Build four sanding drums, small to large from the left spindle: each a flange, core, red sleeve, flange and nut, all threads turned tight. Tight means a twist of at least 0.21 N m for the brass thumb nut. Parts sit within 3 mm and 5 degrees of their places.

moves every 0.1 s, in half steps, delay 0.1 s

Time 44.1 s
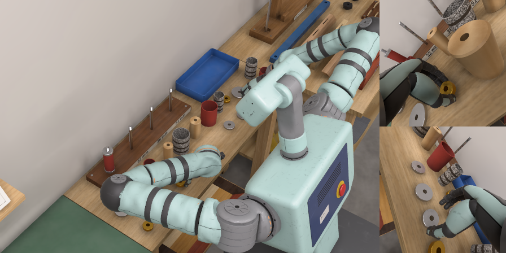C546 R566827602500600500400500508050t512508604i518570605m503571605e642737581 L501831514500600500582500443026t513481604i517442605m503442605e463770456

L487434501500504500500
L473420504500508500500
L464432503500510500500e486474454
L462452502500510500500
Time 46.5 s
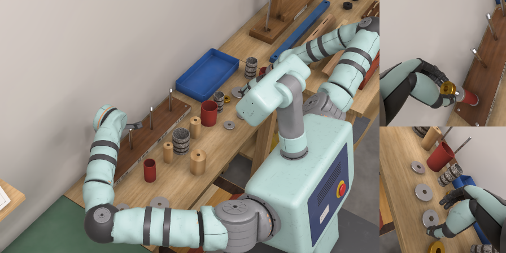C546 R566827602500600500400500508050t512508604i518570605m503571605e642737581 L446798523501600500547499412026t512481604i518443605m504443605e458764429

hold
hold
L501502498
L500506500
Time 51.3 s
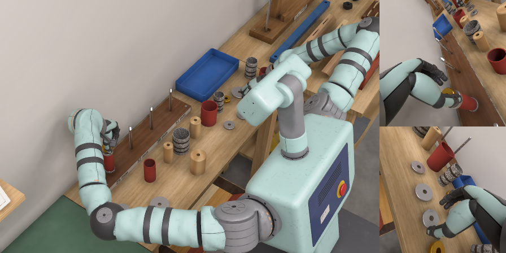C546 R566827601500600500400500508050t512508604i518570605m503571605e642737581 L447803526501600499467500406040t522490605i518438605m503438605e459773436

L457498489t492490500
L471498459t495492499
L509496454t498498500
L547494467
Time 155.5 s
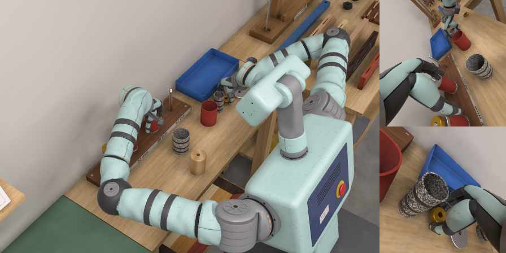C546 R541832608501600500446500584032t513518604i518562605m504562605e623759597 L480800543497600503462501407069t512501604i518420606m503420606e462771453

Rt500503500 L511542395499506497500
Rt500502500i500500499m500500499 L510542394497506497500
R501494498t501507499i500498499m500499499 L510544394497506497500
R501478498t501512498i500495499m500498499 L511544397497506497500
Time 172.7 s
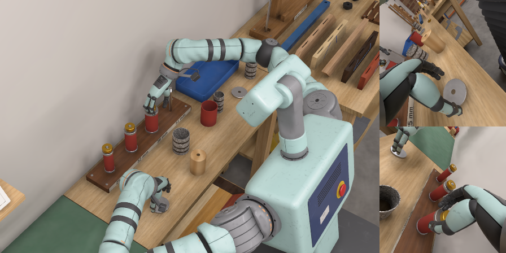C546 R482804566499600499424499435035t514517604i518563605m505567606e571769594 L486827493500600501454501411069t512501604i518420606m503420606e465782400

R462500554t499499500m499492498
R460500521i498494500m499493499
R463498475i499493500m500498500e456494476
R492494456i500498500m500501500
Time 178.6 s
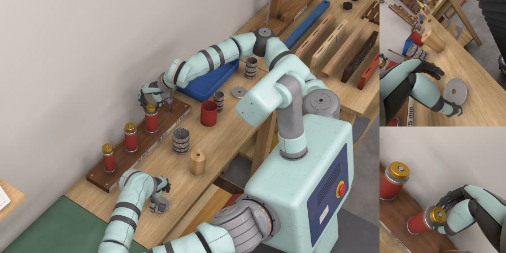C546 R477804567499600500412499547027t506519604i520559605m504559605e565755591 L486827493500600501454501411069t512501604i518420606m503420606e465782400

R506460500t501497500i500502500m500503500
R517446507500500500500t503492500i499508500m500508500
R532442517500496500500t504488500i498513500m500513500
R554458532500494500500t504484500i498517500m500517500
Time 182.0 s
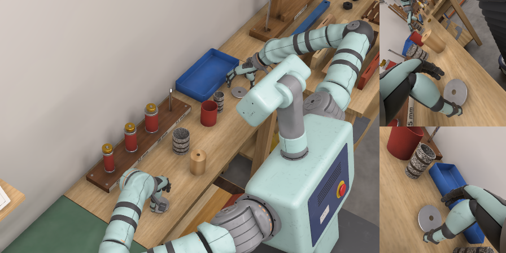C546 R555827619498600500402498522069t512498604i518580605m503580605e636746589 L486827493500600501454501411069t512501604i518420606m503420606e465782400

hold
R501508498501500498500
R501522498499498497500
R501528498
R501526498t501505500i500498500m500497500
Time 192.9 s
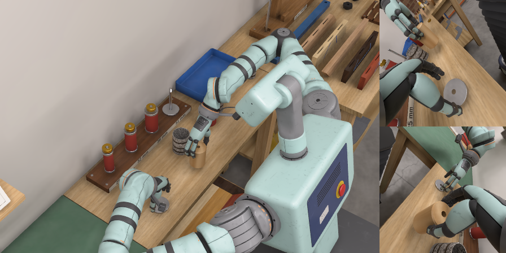C546 R514810529500600500432500427044t513510604i517566605m503567605e581760598 L486827493500600501454501411069t512501604i518420606m503420606e465782400

R480424561500514500500
R474438576498518499500
R473448586500522500500
R470460591500524500500
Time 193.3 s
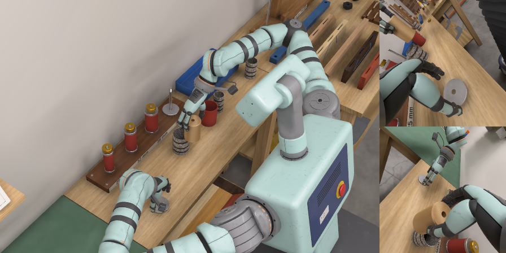C546 R509795544501600499424500435044t513509604i517566605m503566605e587752598 L486827493500600501454501411069t512501604i518420606m503420606e465782400

R468466591500524500500
R470470593502524501500
R469472595502522501500
R467474594502524501500
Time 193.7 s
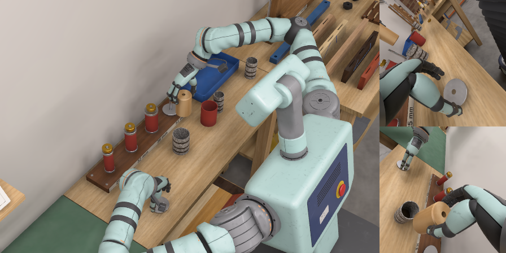C546 R502788564500600499413500450044t513509604i517566605m503566605e591750598 L486827493500600501454501411069t512501604i518420606m503420606e465782400

R468476593502524501500e486494497
R471480585502522501500
R475486574502518501500
R485502550502512501500
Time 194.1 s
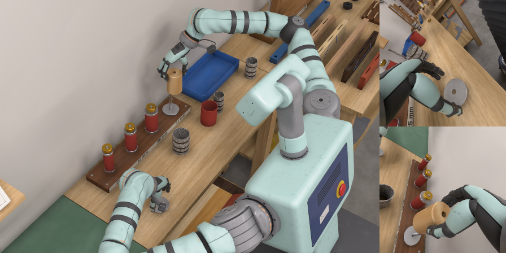C546 R494783584500600499406500465044t513509604i517566605m503566605e588749598 L486827493500600501454501411069t512501604i518420606m503420606e465782400

R492514527502508501500
R496510509
hold
R501498496502500501500
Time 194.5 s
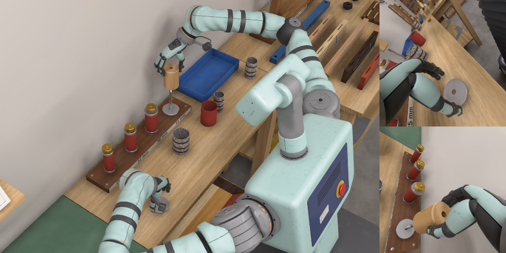C546 R492785590500600499405500469044t513509604i517566605m503566605e586750598 L486827493500600501454501411069t512501604i518420606m503420606e465782400

hold
hold
R501500496502500501500
R500506496504500501500
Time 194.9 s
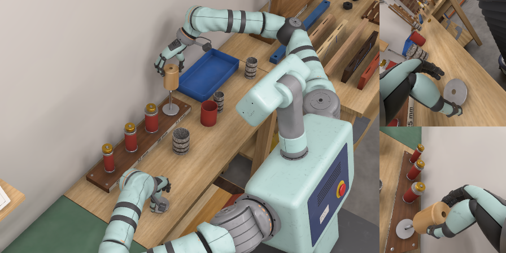C546 R492786589500600500405500469044t513509604i517566605m503566605e587750598 L486827493500600501454501411069t512501604i518420606m503420606e465782400

R501510496
R501510496
R503514499
R503522499
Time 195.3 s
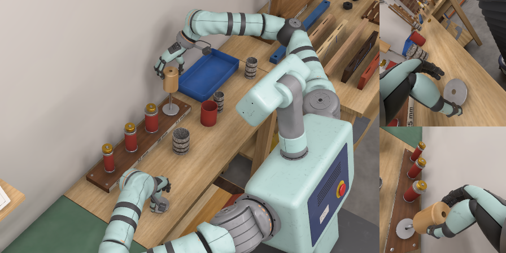C546 R492788589499600501405500469044t513509604i517566605m503566605e587751598 L486827493500600501454501411069t512501604i518420606m503420606e465782400

R503532499
R501542498
R501552498
R503556499t500518498m501493499
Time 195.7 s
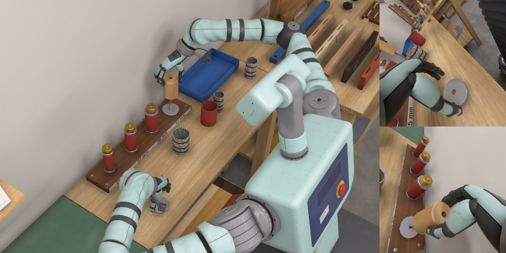C546 R492797589499600501405500469044t513509604i517566605m503566605e587755598 L486827493500600501454501411069t512501604i518420606m503420606e465782400

R503556499
R503552499t500513499i500492499m501495499e491520501
R503540499t500505500i500497500m500498500
R503526499t500499500i500501500m499500500
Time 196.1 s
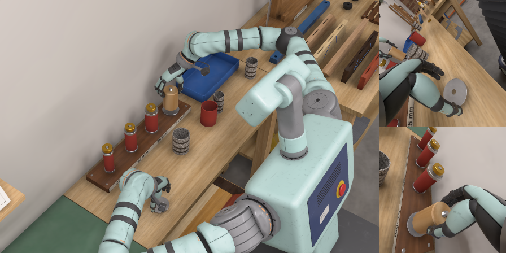C546 R492810589500600501405500469045t512509605i518566605m504567606e587760599 L486827493500600501454501411069t512501604i518420606m503420606e465782400

R503510497i500501500m499501500
Rt500498500i500502500m500502500
R501496498t500498500i500502500m500503500
Rt501495500i500507500m500507500
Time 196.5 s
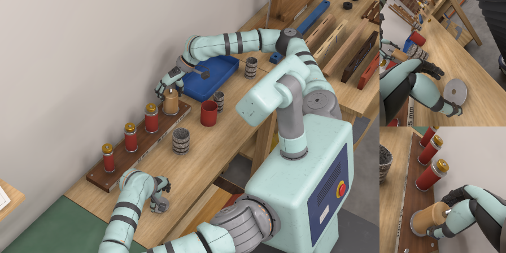C546 R492813589499600501405500469049t512507605i518568605m503569606e587761599 L486827493500600501454501411069t512501604i518420606m503420606e465782400

Rt500493500i500509500m500509500
Rt500496500
hold
R503494499
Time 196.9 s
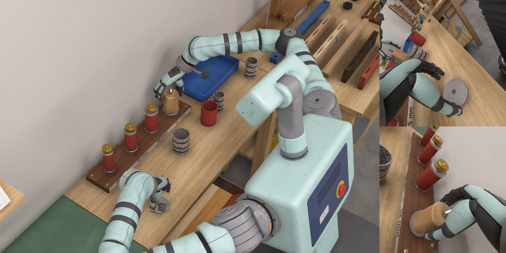C546 R492812589499600501405500469063t512501605i518577605m503577606e587761599 L486827493500600501454501411069t512501604i518420606m503420606e465782400

R503480499m501500500
R503462499
R508442497500502500500
R515430495500504500500t500498500i500502500m500502500
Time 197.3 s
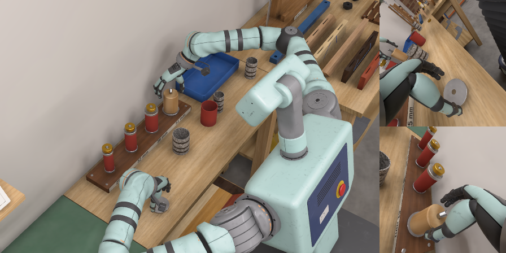C546 R492807589499600501405500470063t512501605i518577605m504578606e587760599 L486827493500600501454501411069t512501604i518420606m503420606e465782400

R526438493500508500500
R540456490500514500500i500502500
R561482487498520499500
R577506485498524499500
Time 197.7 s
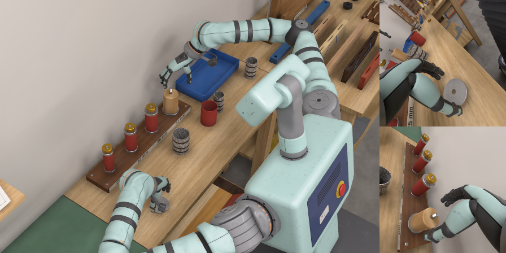C546 R499796587499600501403499478067t512500605i518579605m504579606e593753599 L486827493500600501454501411069t512501604i518420606m503420606e465782400

R585526482498528499500
R585536482498528499500
R578544483499526497500
R564546484499522497500
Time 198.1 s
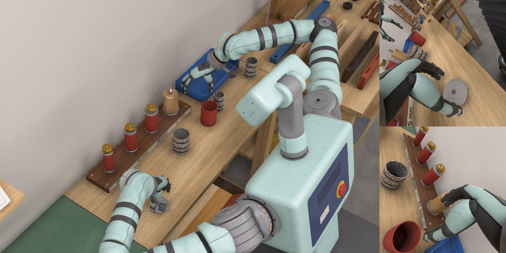C546 R519804584500600501400500501067t512499605i518579605m504579606e614749597 L486827493500600501454501411069t512501604i518420606m503420606e465782400

R543540489500514500500
R524532492500508500500
R510518495
hold
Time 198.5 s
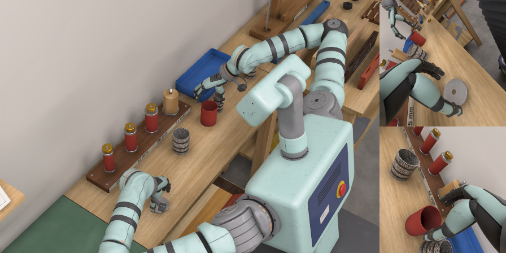C546 R525811583500600500400500508067t512499605i518579605m504579606e619750596 L486827493500600501454501411069t512501604i518420606m503420606e465782400

hold
hold
hold
R500510500
R500526500498500499500
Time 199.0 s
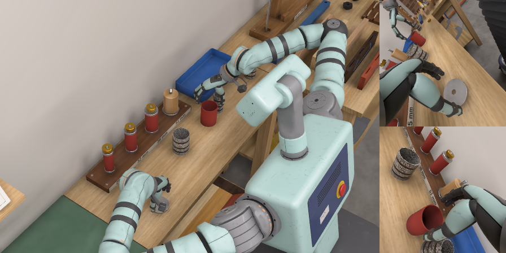C546 R525812583500600500400500508067t512499605i518579605m504579606e619750596 L486827493500600501454501411069t512501604i518420606m503420606e465782400

R500532500
R502528501t500502500i500498500m500498500
R503518499t500508500i500492500m500492500
R501508498t500511500i500488500m500489500
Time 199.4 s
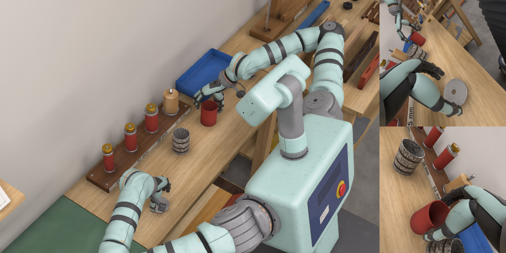C546 R525819583500600499400500508065t512500605i518578605m504578606e618753597 L486827493500600501454501411069t512501604i518420606m503420606e465782400

R501502498t500502500i500499500m500500499
Rt501508500i500496500m500499499
Rt501513499i500493500m500498499
Rt501517498i500489499m500494499
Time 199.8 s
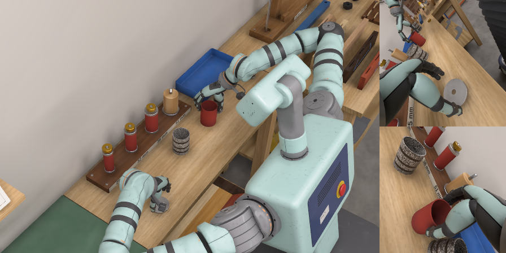C546 R525820583500600499400500508053t513507605i518572606m504573605e617754598 L486827493500600501454501411069t512501604i518420606m503420606e465782400

hold
R501494498t501516498i499487499m500493500
R499478497
R494458500502498501500
R477434504502492501500m500494499e486478499
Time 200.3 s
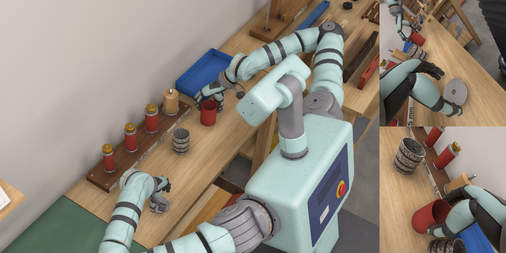C546 R525818583500600499400500508049t513509604i518571605m503571605e617753597 L486827493500600501454501411069t512501604i518420606m503420606e465782400

R460416508500486500500
R447410509500480500500
R439412513500478500500
R435414513500478500500
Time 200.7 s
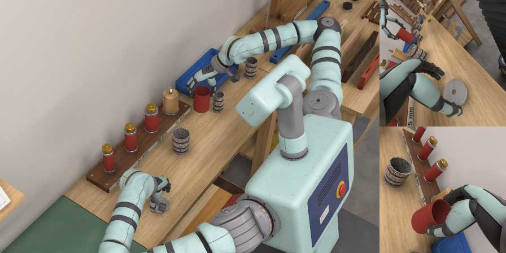C546 R517802585500600500400500498049t513509604i518571605m503571605e612749598 L486827493500600501454501411069t512501604i518420606m503420606e465782400

R435414513500478500500
R435420513500476500500
R435436511499476502500
R447466509501482503500
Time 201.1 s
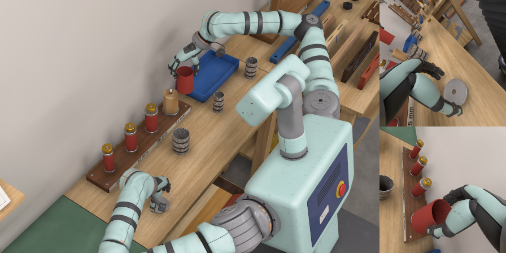C546 R500783588501600499402501478049t513509604i518571605m503571605e593747598 L486827493500600501454501411069t512501604i518420606m503420606e465782400

R462494509502488501500
R479518505502492501500
R491530501
R500520500
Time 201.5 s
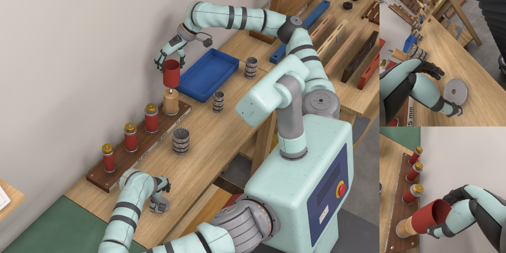C546 R492782589501600500405501470049t513509604i518571605m503571605e586749597 L486827493500600501454501411069t512501604i518420606m503420606e465782400

R503506499t500517498
hold
hold
R504504500501500503500
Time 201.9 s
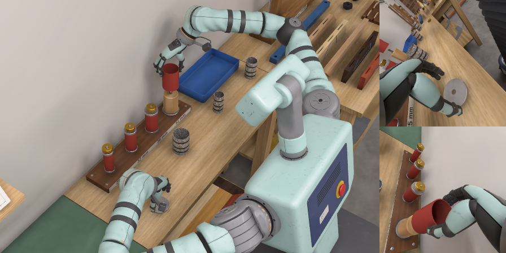C546 R492785589500600500405500470049t512509605i518571605m503571605e586750598 L486827493500600501454501411069t512501604i518420606m503420606e465782400

R507514498
R505524498502500501500
R503528499
R503528499
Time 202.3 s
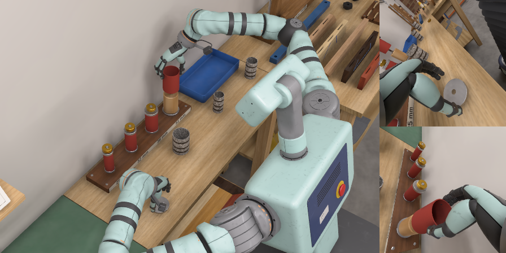C546 R493789590499600501405500470049t512509604i518571605m503571605e588752598 L486827493500600501454501411069t512501604i518420606m503420606e465782400

R503524499e496506500
R503528499
R501534498
R503546499
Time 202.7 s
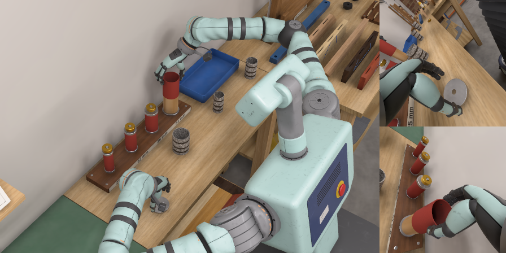C546 R493796590499600501405500470049t512509604i518571605m503571605e588754598 L486827493500600501454501411069t512501604i518420606m503420606e465782400

R503550499
R503548499
R503544499t500512499i500491500m500496500
R503534499t500504500i500497500m500498500
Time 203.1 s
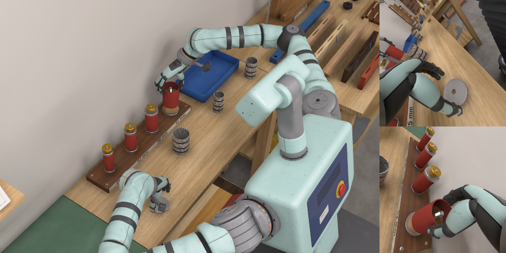C546 R493807590499600501405500470049t512509604i518571605m503571605e588759599 L486827493500600501454501411069t512501604i518420606m503420606e465782400

R503522499t500499500i500501500m500501500
Rt500499500i500501500m500501500
Rt500498500i500502500m500502500
Rt500498500i500502500m500502500
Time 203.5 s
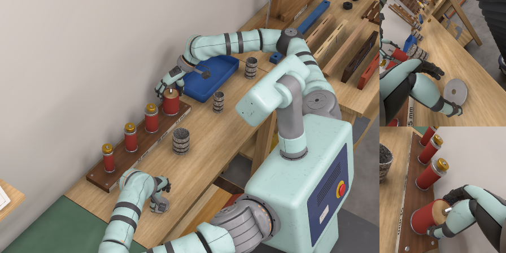C546 R493812590499600501405500470054t512507605i518573605m503573605e588761599 L486827493500600501454501411069t512501604i518420606m503420606e465782400

Rt500493500i500505500m500506500
Rt501492500i500507500m500507500
Ri500504500m500505500
R501492498m500502500 L501500498
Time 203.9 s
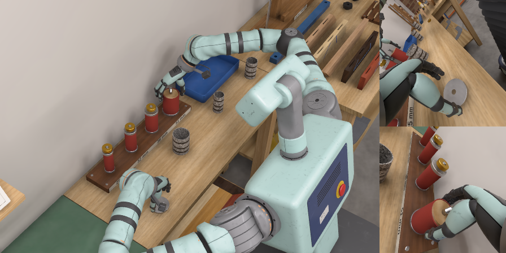C546 R493812590499600501405500470066t512501605i518579606m503579605e588761599 L486827493500600501454501411069t512501604i518420606m503420606e465782400

R501476498t500499500 L501510498
R503458499 L501520498498500499500
R506440500 L503524499
R511428500t500502500i500498500m500498500 L503524499t500497500i500502500m500502500
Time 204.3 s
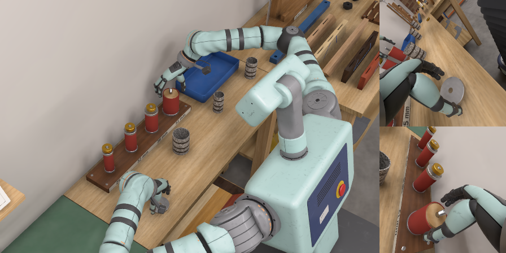C546 R493806590499600501405500470068t513499605i518579606m503580605e588759599 L486831493501600500454501411069t512501604i518420606m503420606e465783400

R529440503500504500500t500508500i500493500m500492500 L501516498t500491500i500507500m500508500
R552462510500508500500t500511500i500489500m500488500 L501506498t500489500i500511500m500511500
R577488517498510499500t500511500i500490500m500489500 Lt500495500i500510500
R594508522498512499500t500503500i500498500m500499500 Lt500494500i500504500m500505500
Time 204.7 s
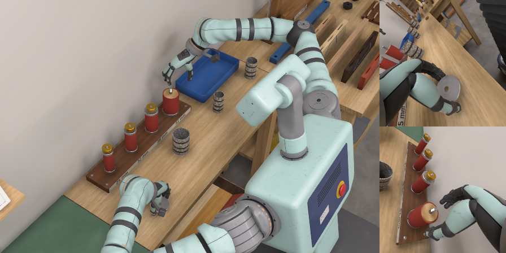C546 R501796592499600502404499473052t513507605i518571606m503571606e595754599 L486833493501600501454501411057t512496604i518427606m503425605e466785400

R601522523498512499500i500499500m500498500 Lt500499500i500498500m500505500
R601530521498512499500t500499500 Lm500505500
R601532521498514499500t500504500i500496500m500497500
R601532521499514497500t500501500i500498500 L499504497t501496500i500501500m500501500
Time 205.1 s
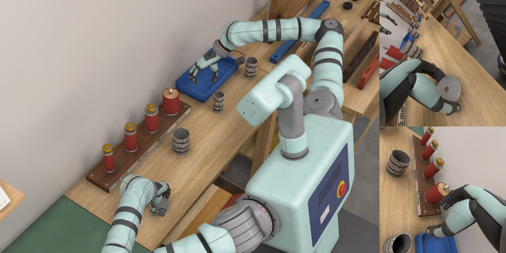C546 R523801597499600501401499483047t513509605i518569606m503568606e616751597 L486833493501600501454501411057t512496604i518427606m503427605e466786401

R600532520501512498500t500501500 Lt501492500i500504500m500502500
R600532520501512498500t500506499i500496499m500497499 L499502497t501488500i500506500m500503500
R601532521498514499500t500502500i500500499m500500499 L499486502
R600532520498514499500 L502468512500498500500t500489500i500507500m500504500
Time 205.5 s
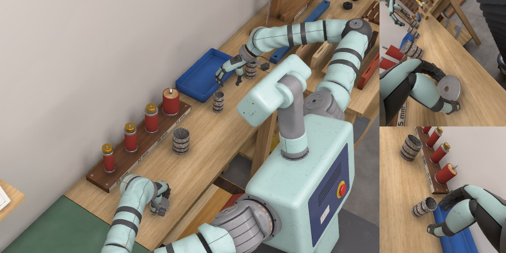C546 R545809602499600501400499493040t513513604i518565605m503566605e634744589 L486833493501600501454501411054t513494604i518428606m503428605e466786401

R600532520499512497500i500502500m500501500e544476459 L504450538500492500500m500505500
R601532523499512497500t500499500e541486462 L508442566500486500500
R597536521500512500500 L509444585502484501500
R585540519500510500500 L509452596502482501500
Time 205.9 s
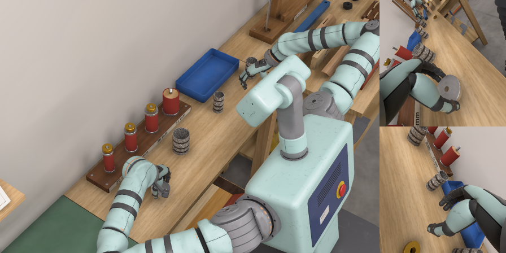C546 R567817608499600500400499503042t513512605i518567605m503567605e645738579 L487823504501600500461501408053t512494604i518428606m503428606e462783409

R558538512501506498500 L509456598500480500500
R532534506501504498500 L509458598502480501500
R514518501 L510458601502480501500
L510458601502480501500
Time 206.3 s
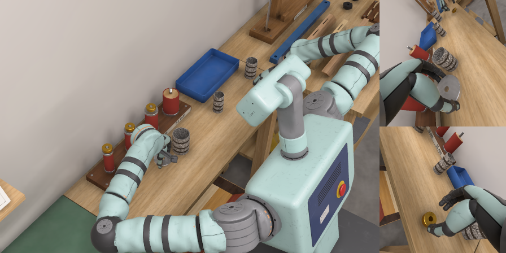C546 R578826611499600500400499508042t513512605i518567605m503566605e649738576 L489813529501600500476500403053t512494604i518428606m503428606e459779437

R501498496 L509458598502480501500
L509458596502480501500
L509458596502478501500
L509458598502478501500
